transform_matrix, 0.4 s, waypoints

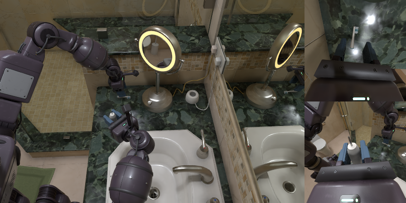R 552 231 307, -66 74 -14, 74 67 1, 28. L 564 583 65, 21 0 -98, -4 -100 -1, 47. Camera 672 -345 1087, 4 64 -77, 100 -5 1
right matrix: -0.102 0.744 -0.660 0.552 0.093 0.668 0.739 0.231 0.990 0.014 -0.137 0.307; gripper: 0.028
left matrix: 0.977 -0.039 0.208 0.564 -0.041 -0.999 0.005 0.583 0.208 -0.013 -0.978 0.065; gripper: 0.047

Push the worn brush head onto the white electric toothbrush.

right matrix: -0.102 0.745 -0.659 0.552 0.093 0.667 0.739 0.231 0.990 0.014 -0.137 0.307; gripper: 0.000
left matrix: 1.000 -0.013 0.021 0.561 -0.013 -1.000 0.011 0.588 0.021 -0.011 -1.000 0.031; gripper: 0.029
